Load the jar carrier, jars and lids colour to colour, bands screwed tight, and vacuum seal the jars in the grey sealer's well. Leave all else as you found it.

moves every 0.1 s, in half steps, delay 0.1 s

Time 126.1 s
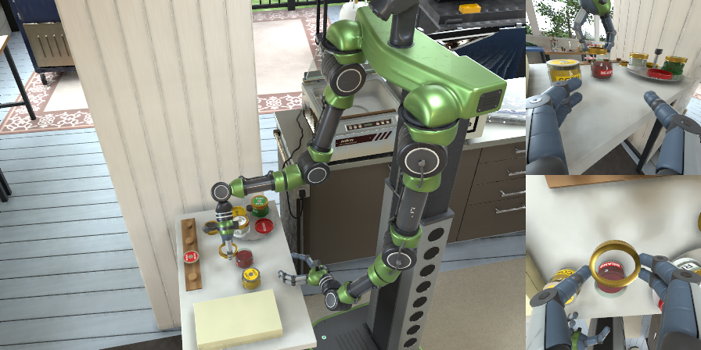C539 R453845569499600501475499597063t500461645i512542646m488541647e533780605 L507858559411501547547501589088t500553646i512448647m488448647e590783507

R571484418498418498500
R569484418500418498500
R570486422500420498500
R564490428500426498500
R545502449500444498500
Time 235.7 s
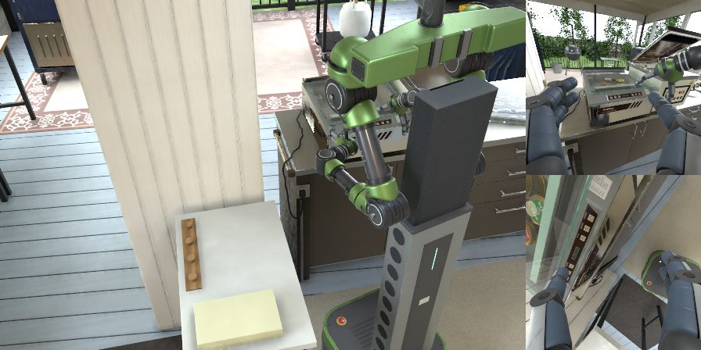C539 R625802708494594534571528435126t500425646i512574647m488574646e666779598 L571775658518500598598500482100t500559645i512443647m488442647e583765531

hold
hold
hold
hold
hold
hold
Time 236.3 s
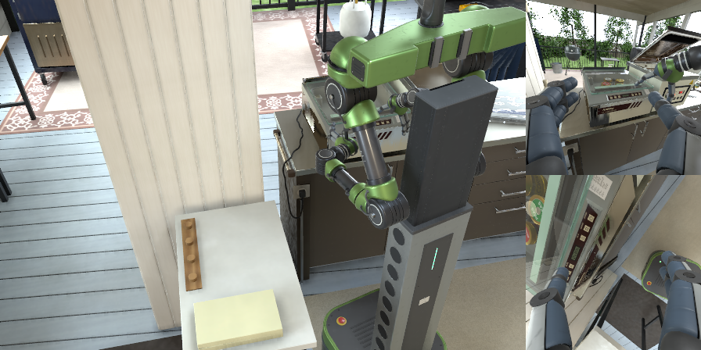C539 R625802708494594534571528435126t500425646i512574647m488574646e666779598 L571775658518500598598500482100t500559645i512443647m488442647e583765531

hold
hold
hold
hold
hold
hold
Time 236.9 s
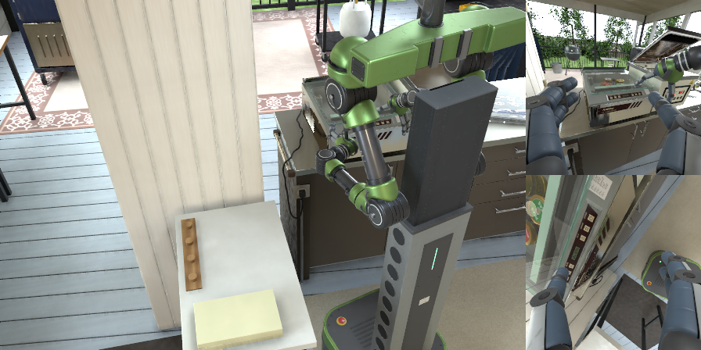C539 R625802708494594534571528435126t500425646i512574647m488574646e666779598 L571775658518500598598500482100t500559645i512443647m488442647e583765531

hold
hold
hold
hold
hold
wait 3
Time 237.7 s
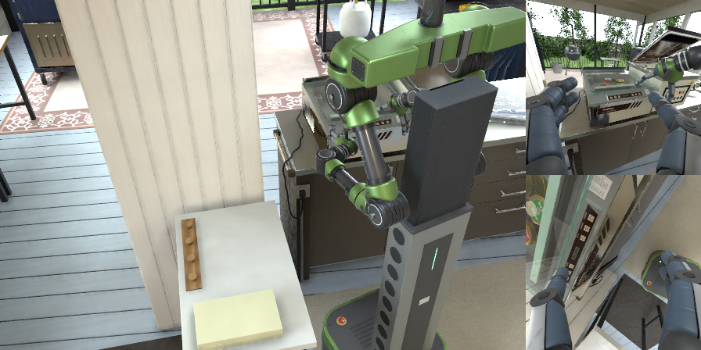C539 R625802708494594534571528435126t500425646i512574647m488574646e666779598 L571775658518500598598500482100t500559645i512443647m488442647e583765531

hold
hold
hold
hold
hold
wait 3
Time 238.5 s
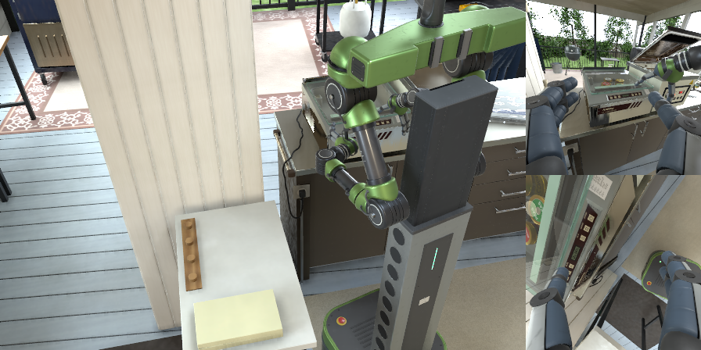C539 R625802708494594534571528435126t500425646i512574647m488574646e666779598 L571775658518500598598500482100t500559645i512443647m488442647e583765531

hold
hold
hold
hold
hold
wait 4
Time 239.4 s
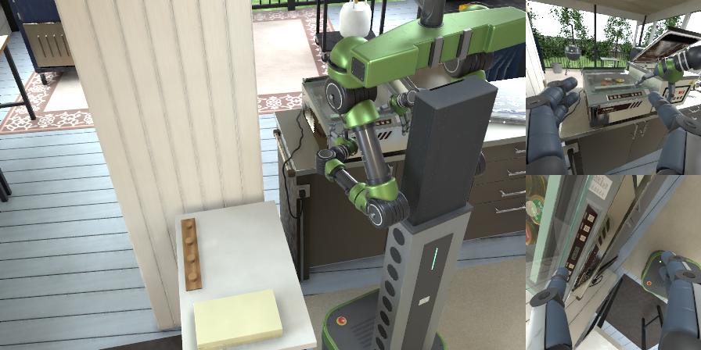C539 R625802708494594534571528435126t500425646i512574647m488574646e666779598 L571775658518500598598500482100t500559645i512443647m488442647e583765531

hold
hold
hold
hold
hold
